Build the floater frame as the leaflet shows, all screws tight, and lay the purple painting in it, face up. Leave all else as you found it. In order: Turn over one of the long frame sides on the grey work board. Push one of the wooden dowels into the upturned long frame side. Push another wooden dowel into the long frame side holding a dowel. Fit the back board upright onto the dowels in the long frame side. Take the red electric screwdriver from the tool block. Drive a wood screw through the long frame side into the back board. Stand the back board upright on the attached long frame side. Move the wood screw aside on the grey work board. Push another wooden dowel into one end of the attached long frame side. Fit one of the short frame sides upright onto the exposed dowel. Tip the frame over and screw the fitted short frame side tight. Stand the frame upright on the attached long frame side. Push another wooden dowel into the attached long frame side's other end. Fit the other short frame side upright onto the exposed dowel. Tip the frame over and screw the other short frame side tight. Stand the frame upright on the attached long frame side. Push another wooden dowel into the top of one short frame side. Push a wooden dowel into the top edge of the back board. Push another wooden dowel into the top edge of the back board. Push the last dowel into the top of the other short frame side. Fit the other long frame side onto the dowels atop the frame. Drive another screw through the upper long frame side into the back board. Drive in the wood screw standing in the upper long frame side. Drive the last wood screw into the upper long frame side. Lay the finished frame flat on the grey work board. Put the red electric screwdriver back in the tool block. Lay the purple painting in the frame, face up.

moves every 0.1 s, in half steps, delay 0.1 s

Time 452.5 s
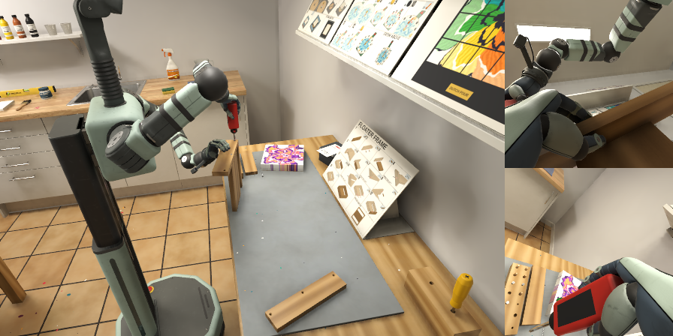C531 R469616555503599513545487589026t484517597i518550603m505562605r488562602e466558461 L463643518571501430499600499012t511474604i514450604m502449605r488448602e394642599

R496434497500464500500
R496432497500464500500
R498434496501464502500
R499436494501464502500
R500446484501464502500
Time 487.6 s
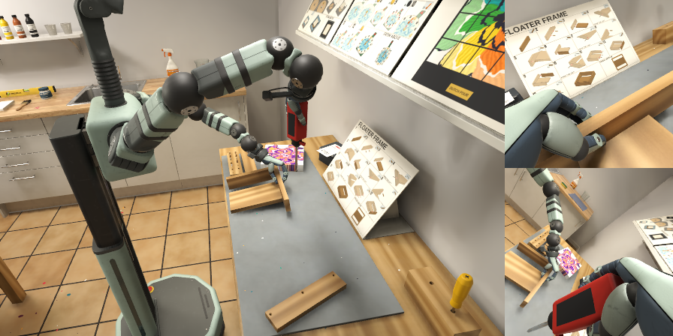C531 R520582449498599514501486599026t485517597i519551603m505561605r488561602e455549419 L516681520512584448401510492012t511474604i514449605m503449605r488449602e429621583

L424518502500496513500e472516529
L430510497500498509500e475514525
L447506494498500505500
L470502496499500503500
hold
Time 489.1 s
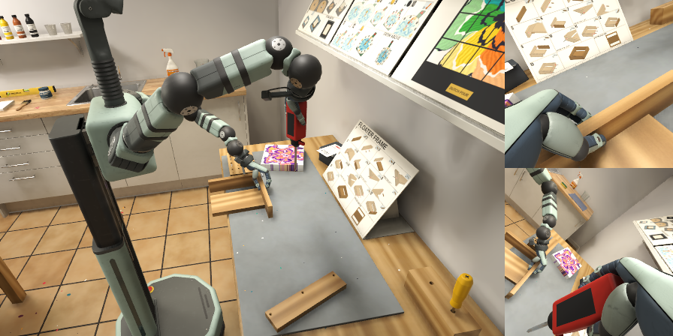C531 R520582450498599514502486599026t484518597i519551603m506561605r488561602e455549419 L499687520505585448401498488012t511474604i514449605m503449605r488449602e422624590

L496498502t503473488i503517493m500507497r501503499
Lt501490497i501505498m500502499r500501500
Lt500501500i499500500m500499500r500499500
Li498499500
Lm500499500r500499500
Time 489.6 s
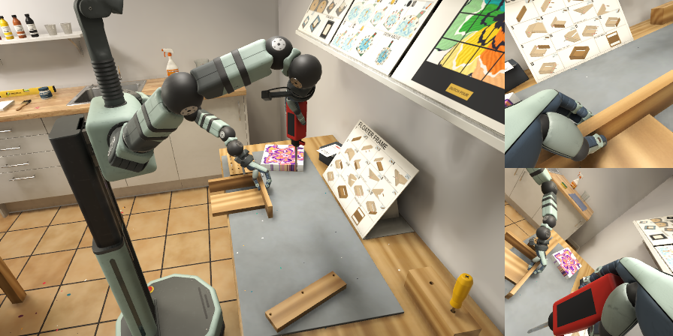C531 R520582450498599514501486599026t483518596i518550603m505561605r488561602e455549419 L499687521505585448401498488014t511475604i515448605m503448605r488449602e422624590

Lt500500499i499499500m500499500r500499500
Lt500502500i499497500m500497500r500497500
Lt500507500i500493500m500493500r500492500
Lt501509500i502489500m501491500r501490500
Lt501506500i502492500
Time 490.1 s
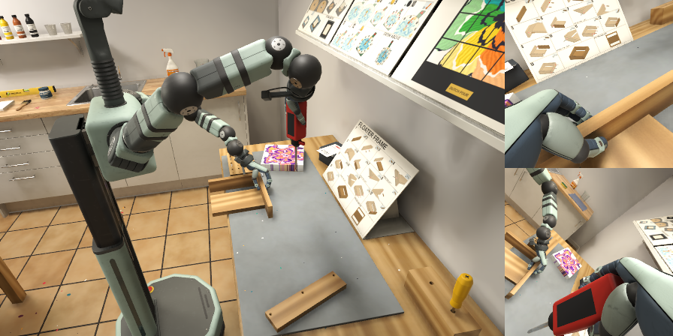C531 R520582450498599514501486599026t483518596i518550603m505561605r488561602e455549419 L499687521505585448401498488021t511478604i513445605m503444605r488445602e423624590

Li503496500
L497490506
L494472519
L494452526500500496500t501502500i501498500m500498500r500498500
L493436524498502488500
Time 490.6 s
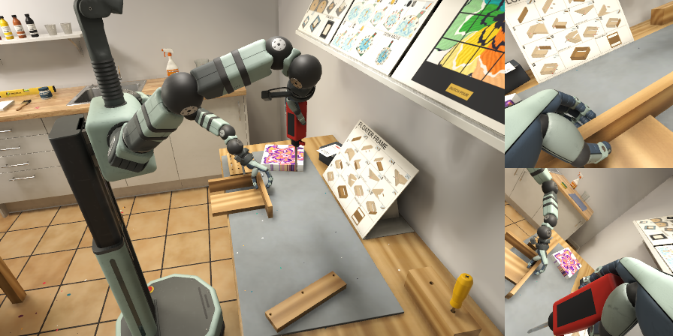C531 R520582450498599514501486599026t483518596i518550603m505561605r488561602e455549419 L499685522505585448401498488034t512484604i517437605m504437605r489437602e422623591

L482434517498504479500r500498500
L462452505499506469500
Rt524546482m499484494 L442476493499506464500t500500501e440528537
L425492488496506463500e430544531
L420498486496506463500e431546524
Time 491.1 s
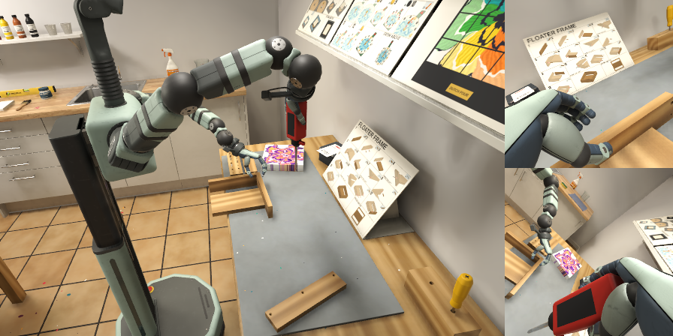C531 R520582450498599514501486599026t483518596i518550603m506561605r488561602e455549419 L492672525520582447402519491038t513486604i517435605m504436605r489435602e412621602

L417500486498506462500e431550515
L418502487498504462500
L418502487498504462500
L418502487498504462500
L418502487497506461500
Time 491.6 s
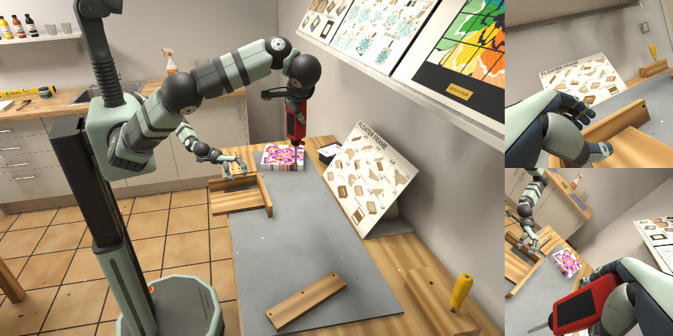C531 R520582450498599514501486599025t483518596i518550603m506561605r488561602e455549419 L473672521542571443413548496038t513486605i517435605m504436605r489435602e395633605

L419504489497506461500
L419504489497504461500e447540486
R496496502 L420504486498504462500e449536482
L420506486498504462500
L428512489498506462500
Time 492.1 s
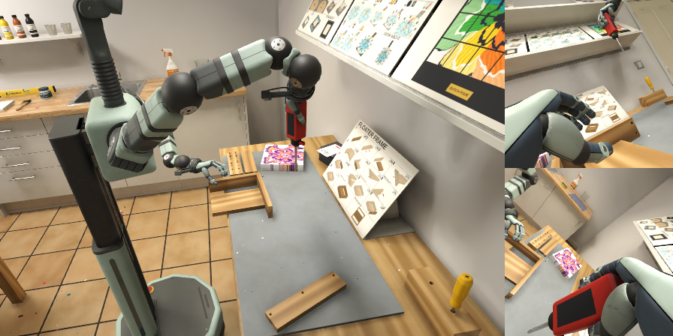C531 R520582450498599514501486599025t483518596i518550603m506561605r488561602e456549419 L453672518560552440433574498038t513486605i517435605m504436605r489435602e381643603

L440524489498506462500
L454536491498506462500
L465550494498506462500
L478560498498506462500e487556434
L490570499498506462500e477566410
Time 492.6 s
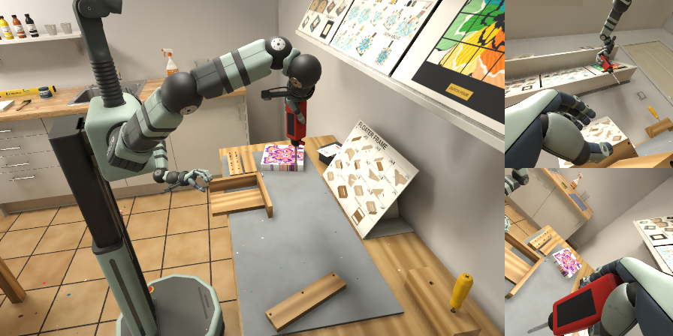C531 R520582450498599514501486599025t483518596i518550603m506561605r488561602e456549419 L439679516571529436462592499038t513486605i517435605m504436605r489435602e375652594

L495570498497506465500e470566394
L497562499498504471500e471554388
L496546500501502481500e480536408
L496524502
hold
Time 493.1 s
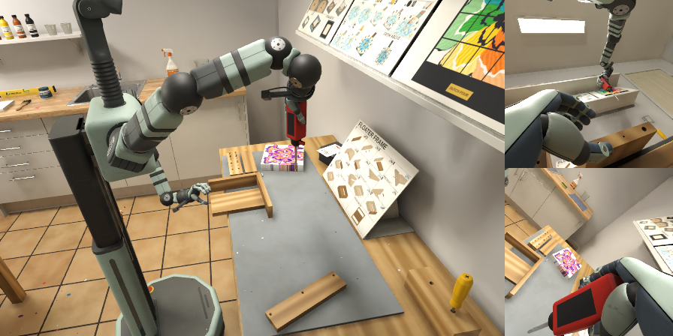C531 R520582450498599514501486599025t483518596i518550603m506561605r488561602e456549419 L438694515573507432488599498038t513486605i517435605m504436605r489435602e368667569

L497500504
hold
L501500502
L508498502500502500500
L516498500
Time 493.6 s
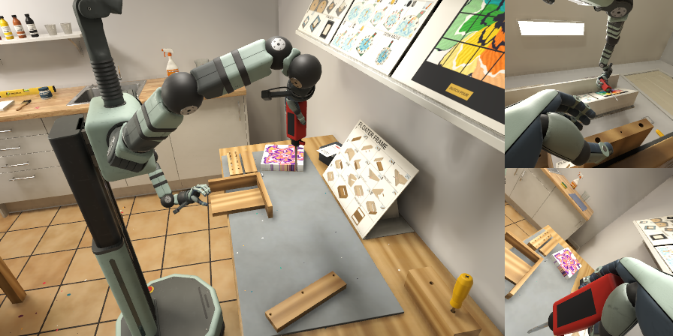C531 R520582450498599514501486599025t483518596i518550603m506561605r488561602e456549419 L438695516573507432489599499038t513486605i517435605m504436605r489435602e368667567

L521500498499504498500
L525500491
L525500484
L524500480t500496500i500502500m500503500r500503500
L519502481t500494500i500504500m500505500r500505500
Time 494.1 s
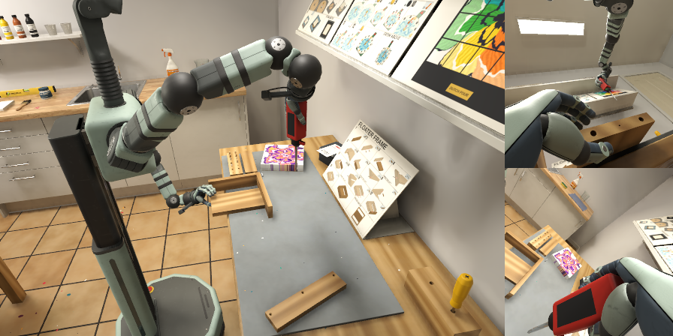C531 R520582450498599514501486599025t483518596i518550603m506561605r488561602e456549419 L444695514572506431490599499038t513486605i517435605m504436605r489435602e373668564

L511500487i500504500m500505500r500505500
L503498494t500494500i500504500m500505500r500505500
Lt500494499i500504500m500505500r500505500
Li500504500m500505500r500505500
Lt500498500i500504500m500505500r500505500
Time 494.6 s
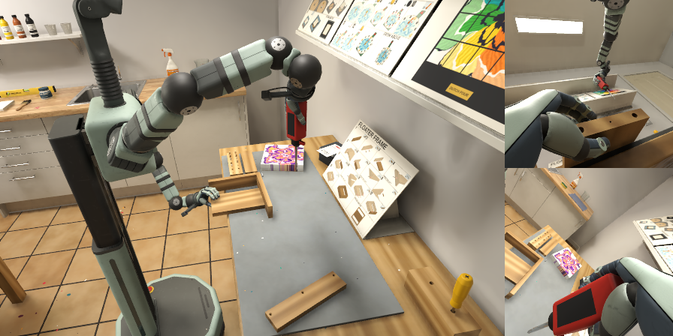C531 R520582450498599514502486599025t483518596i518550603m506561605r488561602e456549419 L447695511572506431490599499024t513478605i517440605m504442605r489442602e375669562

Lt500501500i500504500m500505500r500505500
Li500504500m500505500r500505500
Li500504500m500505500r500505500
Li500504500m500501500r500501500
Li500504500
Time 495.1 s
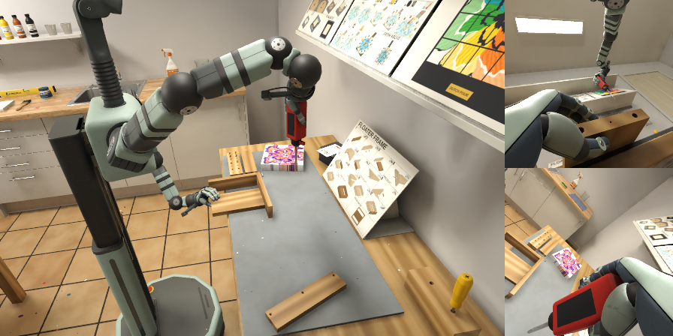C531 R520582450498599514501486599025t483518596i518550603m506561605r488561602e456549419 L447695511572506431490599499019t513479605i517446605m504449606r489448603e375669562

L498500501i500504500
Rt524546483m498485495r502490497 Li500505500
Lt500495499i500501499m500502499r501502499
Lt501481495i500509497m500506498r501504499
Lt503470488i499515493m500510496r501505498
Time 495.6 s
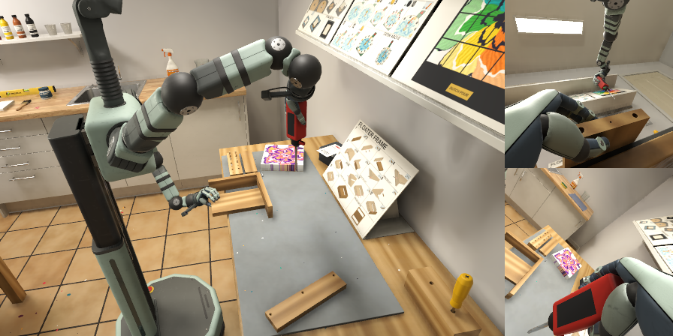C531 R520582450498599514501486599026t483518596i518550603m506561605r488561602e456549419 L447695511572506431490599499016t513478605i517450606m504449606r489448603e375669562

Lt504465484i499519491m500512495r500506498
hold
Li500519491
Lt505466483m501512494r501506498
hold
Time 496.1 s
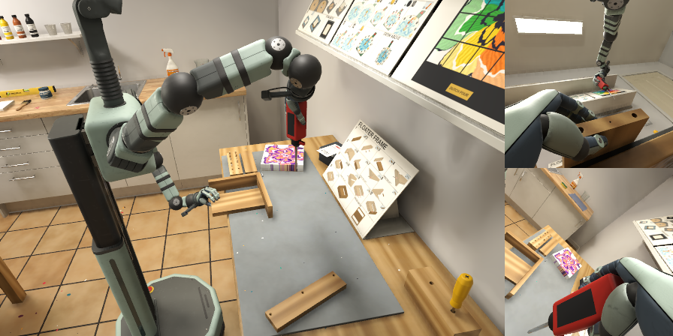C531 R520582450498599514502486599026t483518596i518550603m505561605r488561602e456549419 L447695511572506431490599499012t512476604i517451605m502450605r489449602e375669562

hold
L499496503499500503500
L502478504499500510500
L506458506495500521500
L507440508493500529500
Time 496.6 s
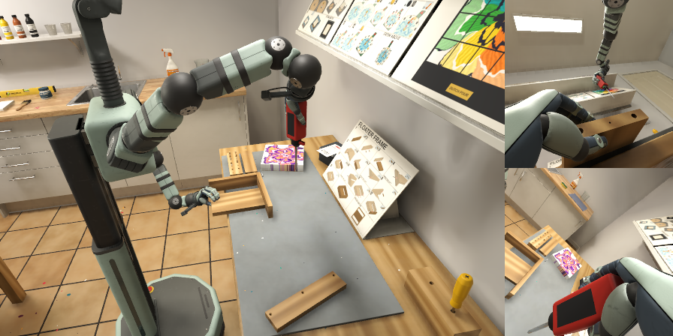C531 R520582450498599514501486599026t483518596i518550603m505561605r488561602e456549419 L448694510571508430487599499012t511476604i515452605m502450605r490449602e376668566

L507430510492500536500
L512426509494500540500
L518426508494500540500
L523424508493502538500e506448565
L527428508493502538500
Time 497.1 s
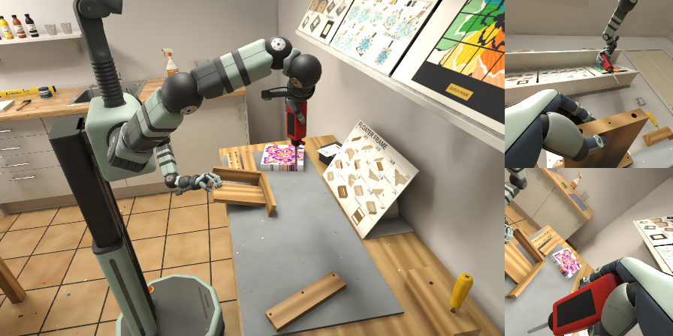C531 R520582450498599514502486599026t483518596i518550603m505561605r488561602e456549419 L451678512566527430457590494012t511476604i515452605m502450605r490449602e381654591

L533430510493500538500
L537432510493500538500
L541436512493502538500
L545440512493502538500
L550444512493500538500
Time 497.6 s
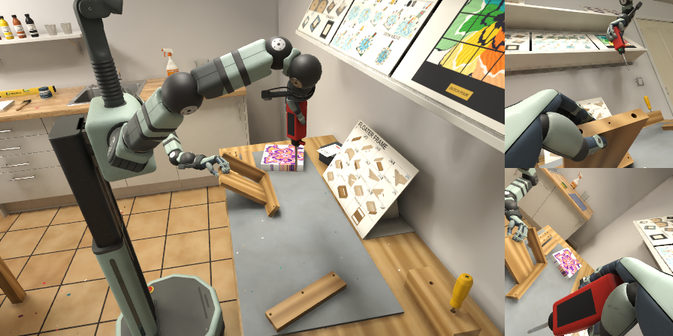C531 R520582450498599514501486599026t483518596i518550603m505561605r488561602e456549419 L461661514553545427429570491012t511476604i515452605m502450605r490449602e385641603

L551450511495500537500e541444521
L557454513495500537500e546438518
L559458512496500539500e553432514
L561464512494500540500
L564468513494498540500
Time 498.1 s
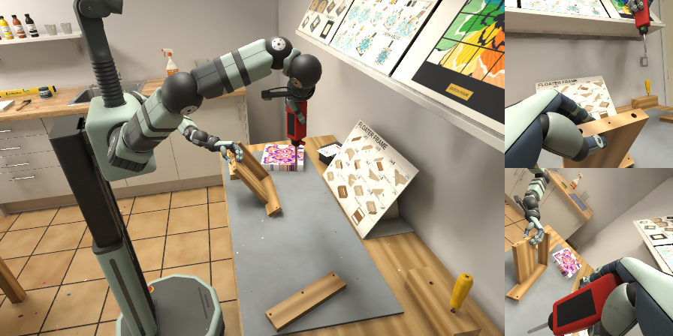C531 R520582450498599514502486599026t483518596i518550603m505561605r488561602e456549419 L475650517535556425410542489012t511476604i515452605m502450605r490449602e396626609

L567474514494498540500
L569478515496498539500
L569484515496498539500
L567490514496498539500e561460465
L554492512496498534500e553476463
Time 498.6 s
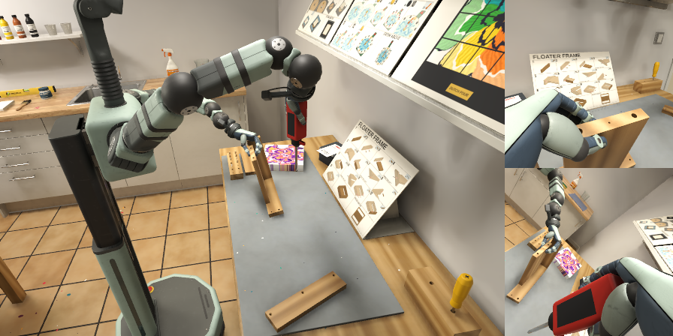C531 R520582450498599514502486599026t483518596i518550603m505561605r488561602e455549419 L494644519515561422401508488012t511476604i515452605m502450605r490449602e413609605

L540494510495500525500e538482470
L520496507498500513500
hold
hold
L494496501t507465482r500505498
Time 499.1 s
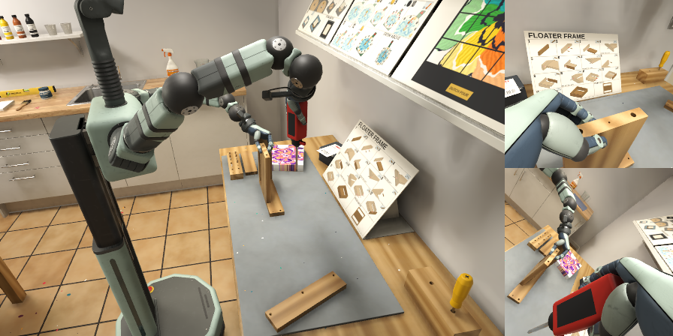C531 R520582450498599514501486599026t483518596i518550603m505561605r488561602e455549419 L503643521504561421401490488012t511476604i515452605m502450605r490449602e421605599

Lt506468485m502511495r500504498
Lt503485495i501508497m501505498r500502499
L497496504t500501500i500499500m499500500r501500500
Lm500499500r500499500
Li500499500m500499500r500499500
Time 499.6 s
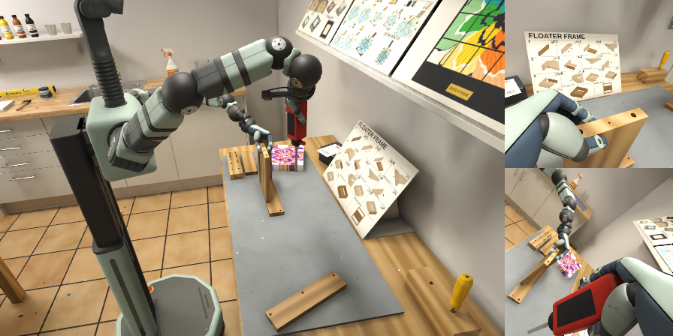C531 R520582450498599514501486599026t483518596i518550603m505561605r488561602e455549419 L503643521504561421401490487014t511477604i515451605m502450605r489449602e421605599

Lt500499500i500499500m500499500r500498500
Lt501500500i500498500m500498500r500497500
Lt501503499i500494500m500493500r500494500
Lt502506499i501491500m500491499r500492500
Lt502507500i502490501m501491500r500491500
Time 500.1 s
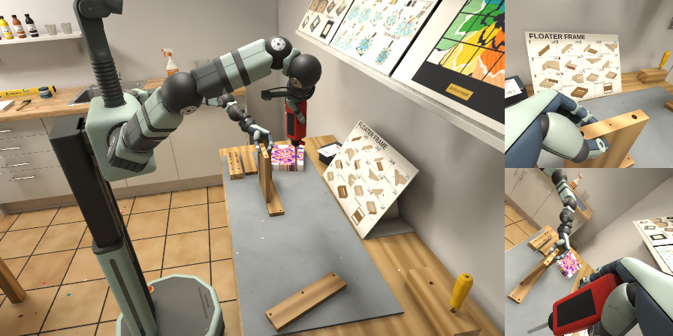C531 R520582450498599514501486599026t483518596i518550603m505561605r488561602e455549419 L503643521504561421401490487021t511481605i515448605m502447605r489446602e421605599

Lt502505500
Lt501500500i502496500m501497500
Lt500498500m501499500
hold
L494498501
hold
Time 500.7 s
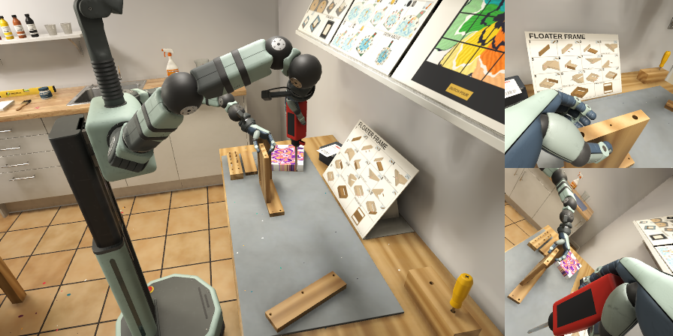C531 R520582450498599514501486599026t483518596i518550603m505561605r488561602e455549419 L503643521504561421401490487034t513485604i517438605m503438605r489437602e421605599

hold
L496476530
L494456556
L493462547500500500500
L493486517
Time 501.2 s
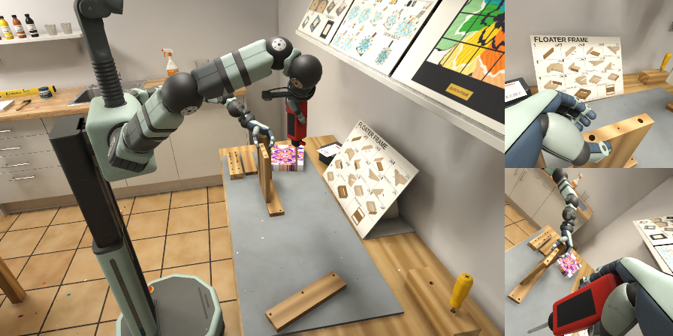C531 R520582450498599514502486599026t483518596i518550603m505561605r488561602e455549419 L503639526504561421401490487034t513484604i517438605m503438605r489437602e418602602

L496496502
hold
hold
hold
L496480502
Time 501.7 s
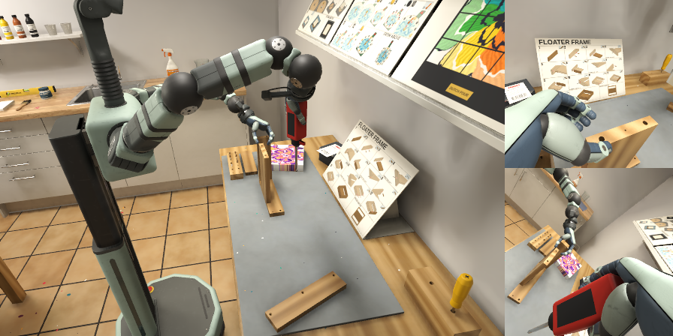C531 R520582450498599514501486599026t483518596i518550603m505561605r488561602e455549419 L502637529504561421401489487034t513484604i517438605m503438605r489437602e417601603

L496462502
L496468502
hold
hold
hold
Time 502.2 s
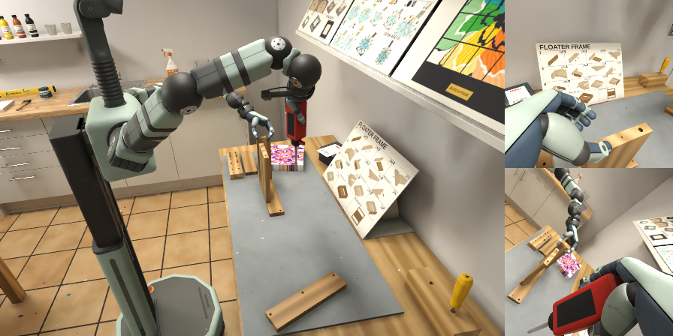C531 R520582450498599514501486599026t483518596i518550603m505561605r488561602e455549419 L502632529504561421401489487034t513484604i517438605m503438605r489437602e417598603

hold
L496498500
Li500498501m500499500
Lt500506501i501492502m500495501r500505498
Lt500515501i502483501m501487501r501518489
Lt500522500i502479499m502479501r502528472
Lt500521498i502482498m502478499r502524461
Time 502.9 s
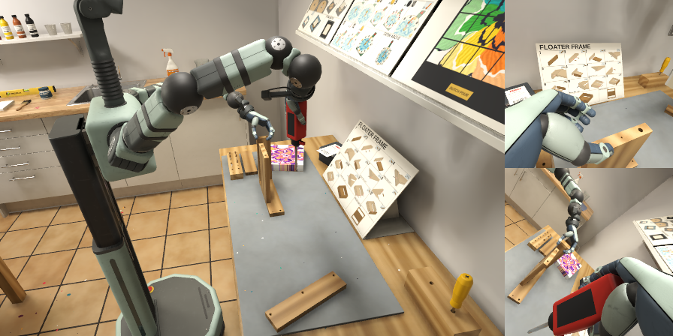C531 R520582450498599514501486599026t483518596i518550603m505561605r488561602e455549419 L502632529504561421401489487046t513490605i518429607m503433606r490443599e417598603

Li501489498r501511467
Lr501502481
hold
Lr500500497
L487488500504502498500t500497501i500503501m500504500r500500498
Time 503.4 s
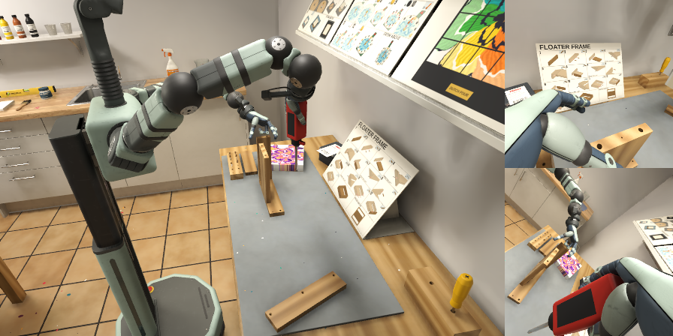C531 R520582450498599514501486599026t483518596i518550603m505561605r488561602e455549419 L502632529504561421401489487081t513510603i520411604m505411605r492466557e417598603

L469468496508504498500t500494501i500507501m500507500
L447448494514508497500t500490501i500510501m500510500
L432434491520512496500t500489500i500510500m500511500e482454512
L426440497527516495500t500489500i500510500m500511500
L427458512528518494500t500489500i500510500m500511500
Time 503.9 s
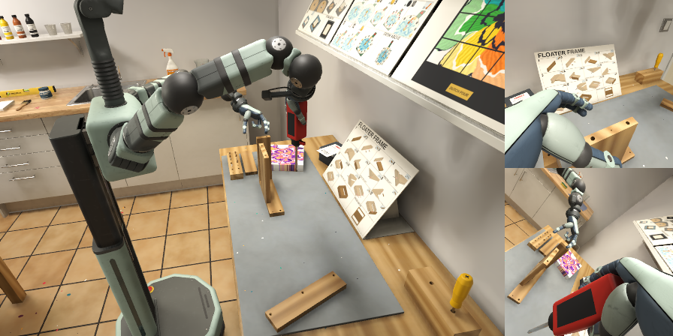C531 R520582450498599514501486599026t483518596i518550603m505561605r488561602e455549419 L493623528501568427401493492067t513501605i520421606m505421605r492466555e414591605

L439494531528518494500t500489500i500511500m500511500
L456532549528516494500t500488500i500511500m500512500
L471562559527516495500t500489500i500511500m500512500
L480574563522516495500t500490500i500511500m500511500
L480576563522514495500t500492500i500506500m500505500e470536521
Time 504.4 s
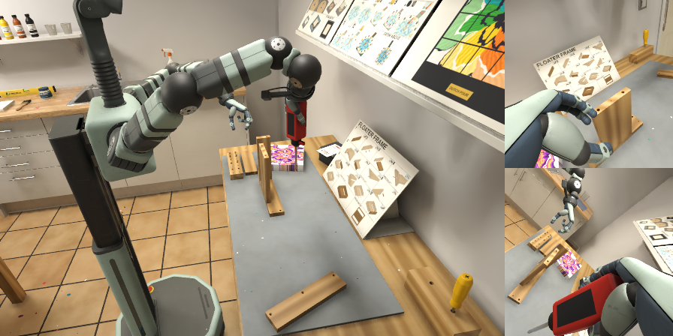C531 R520582450498599514501486599026t483518596i518550603m505561605r488561602e456549419 L480625537496585447400499506034t513484605i520437606m505438605r492466555e406586610

L480576563522514495500t500497500i500505500m500504500
L480576561522514495500t500499500i500502500m500501500
L480578561524514494500t501493498i499506499m500505499r500500499
L482576560524514494500t500499500i500501500m500501500r499500500
L483578561522514495500t500499500r500500501
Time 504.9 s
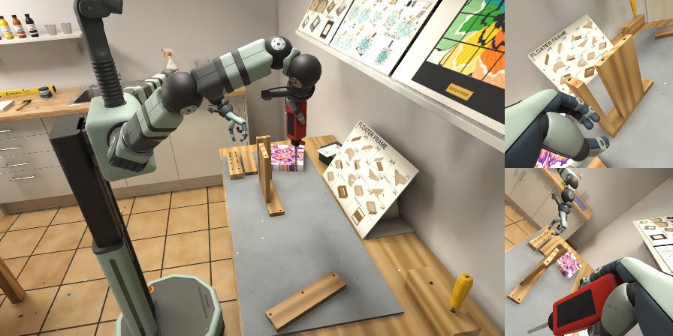C531 R520582450498599514501486599026t483518596i518550603m505561605r488561602e455549419 L476646554495594466402502519019t513477604i520446606m505446605r492466555e398593615

L481578562521514493500r500500501
L481578562523512492500m500499500
L481576562524512494500i500499500
L480578561522514495500e486528503
L482570555520512496500e488526502
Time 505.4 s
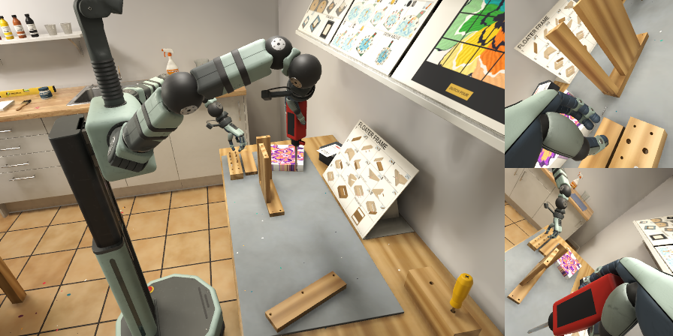C531 R520582450498599514501486599026t483518596i518550603m505561605r488561602e455549419 L472667571497599487405501531018t513476604i520446606m505446605r492466556e391599617

L485556544518510495500e491522500
L490534528512506496500e497512499
L493516513e502506499
Le502504499
hold
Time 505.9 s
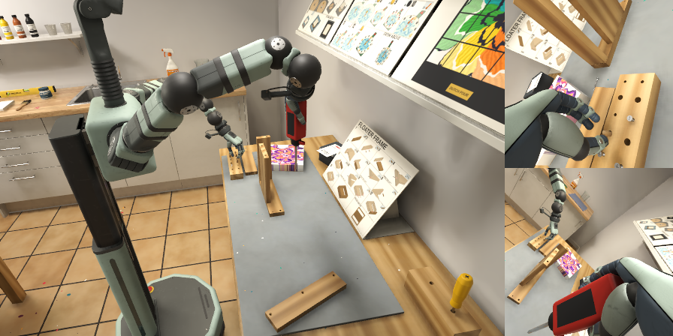C531 R520582450498599514501486599026t483518596i518550603m505561605r488561602e455549419 L469680581500600500407500538018t513476604i520445606m505446605r492466556e388603618

hold
hold
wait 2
L501498497
hold
hold
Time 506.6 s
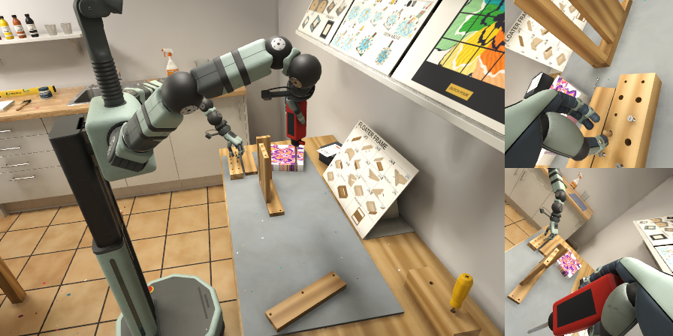C531 R520582450498599514502486599026t483518596i518550603m505561605r488561602e456549419 L470680581500600500407500538018t513476604i520445606m505446605r492466556e389604617

hold
L498506501
L498512501
L500520500500502500500
L500520500
